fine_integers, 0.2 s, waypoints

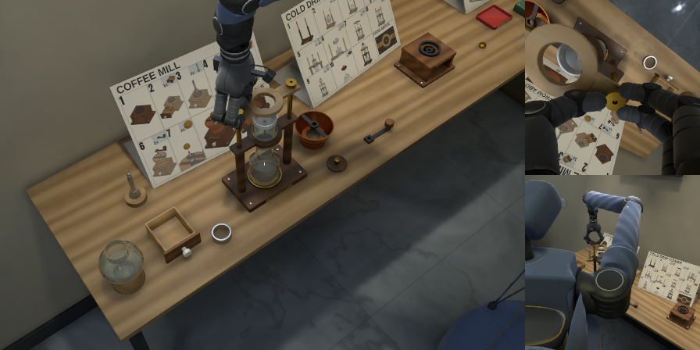R 970 -71 1095, 0 0 -100, 16 99 0, 12, tips 0 -18 158, 15 17 160, -15 16 160. Base. Camera 706 773 2059, 14 -58 -81, -97 -24 0
97018,-7131,109469,2588,31301,72,1236,0,-1846,15804,1517,1681,16016,-1517,1597,16013,0,0,0

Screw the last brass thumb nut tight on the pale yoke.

96891,-6998,109536,14396,27915,73,0,0,-1341,15557,1517,1116,15746,-1517,1137,15809,-32,32,14
